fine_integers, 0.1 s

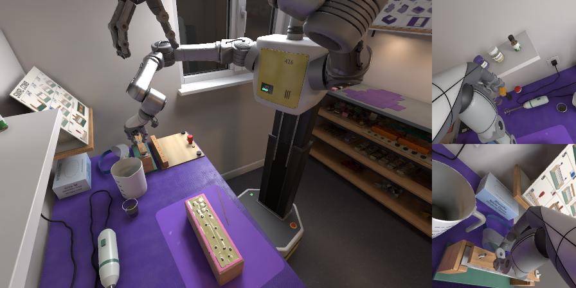R 649 -344 167, -14 -22 -96, 84 -54 0, 7, tips 16 34 134, 17 67 136, 7 48 71, -11 45 64. L 675 -6 606, 0 0 -100, -100 0 0, 104, tips 9 10 133, 25 -112 135, 6 -113 135, -11 -113 131. Base. Camera 893 461 687, -54 -61 -58, -74 67 -1
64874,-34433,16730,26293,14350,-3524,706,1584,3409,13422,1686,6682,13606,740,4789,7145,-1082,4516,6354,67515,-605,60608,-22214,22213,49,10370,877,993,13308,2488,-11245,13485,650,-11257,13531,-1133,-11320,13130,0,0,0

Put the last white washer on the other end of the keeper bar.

65054,-33338,16196,26294,14343,-3521,0,1588,3929,13308,1755,6136,13477,737,4797,7251,-1084,4448,6450,67516,-616,60601,-22210,22215,37,10370,877,994,13308,2488,-11245,13485,650,-11257,13531,-1133,-11320,13130,-1,-10,-1
